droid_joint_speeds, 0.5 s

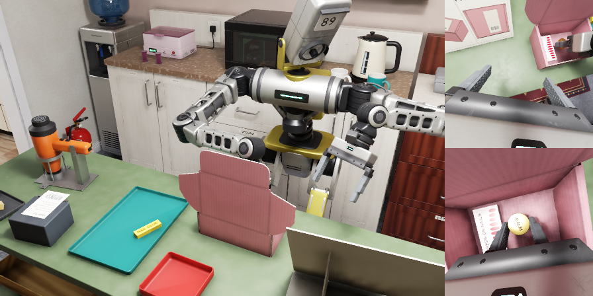R joints 76 14 -77 88 -127 91 71, 531 -15 33, 40 -1 -92, -3 -100 0, 42. L joints 93 71 -77 126 -97 72 31, 441 221 156, 51 -25 -82, -45 -89 0, 110. Torso joints 317. Base. Camera 1337 323 770, -78 -37 -50, -42 91 -2

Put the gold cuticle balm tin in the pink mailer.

[-0.03, 0.00, -0.02, -0.01, -0.02, -0.03, 0.00, 0.71, 0.00, 0.00, 0.00, 0.00, 0.00, 0.00, 0.00, 0.00, 0.000, 0.000, 0.000, 0.000]
